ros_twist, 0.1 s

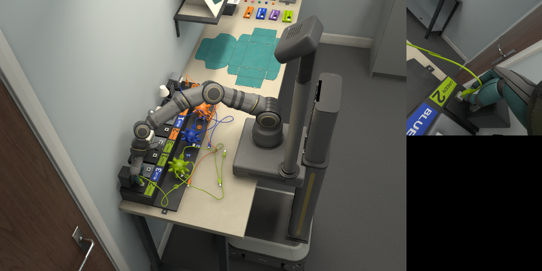R 520 370 124, 3 5 -100, 7 100 6, 2, tips 13 29 105, 14 49 106, 6 38 53. Base. Camera -69 1160 1491, 22 -60 -77, -96 -27 -7

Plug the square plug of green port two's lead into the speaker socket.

twist: {linear: {x: 0.003, y: -0.009, z: -0.001}, angular: {x: 0.00, y: -0.01, z: -0.05}}
gripper: {position: 0.000}
thumb: {thumb_x: 0.000, thumb_y: 0.000, thumb_z: 0.000}
index: {index_x: 0.000, index_y: 0.000, index_z: 0.000}
middle: {middle_x: 0.000, middle_y: 0.000, middle_z: 0.000}
cmd_vel: {linear: {x: 0.000, y: 0.000}, angular: {z: 0.00}}
